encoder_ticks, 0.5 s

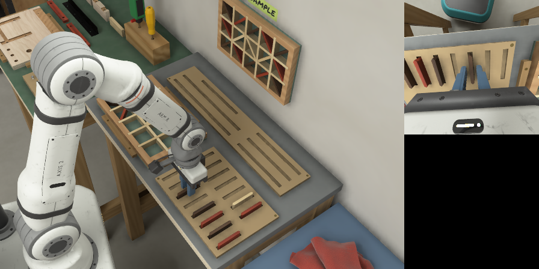R joints -14 14 135 0 32 -1, 406 89 20, 0 0 -100, -26 96 0, 20. Torso joints 480. Camera 195 -602 1049, 23 62 -75, 94 -34 0
1885,2206,3580,2049,2408,2036,20,480

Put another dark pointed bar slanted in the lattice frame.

1885,2214,3581,2049,2399,2036,0,480
